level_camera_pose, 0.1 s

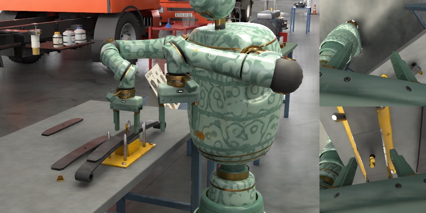R -122 516 1688, -1 100 0, -92 -1 39, 68. L 52 391 1304, 1 100 1, -99 1 -15, 79. Base. Camera 619, 0 25 97, 100 0 0
R469629672499600500408499539068 L513598576501600501401501485079 B500500500

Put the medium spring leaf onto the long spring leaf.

R467620672499600500408499539068
